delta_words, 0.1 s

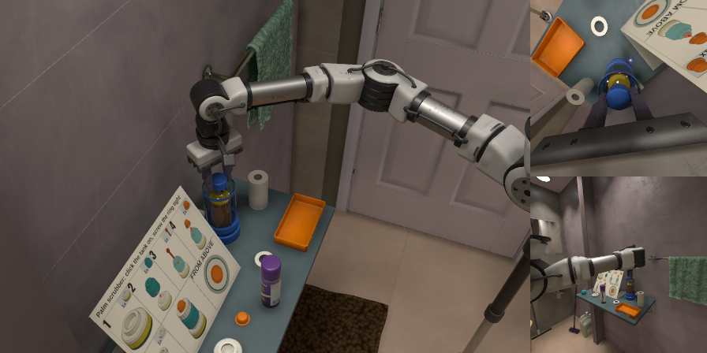R -106 852 813, 1 100 -1, -79 1 -61, 39. Camera 1037, 0 72 70, 100 0 0

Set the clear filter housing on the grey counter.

R up 3 tipnear 1 ccw 30 close 10
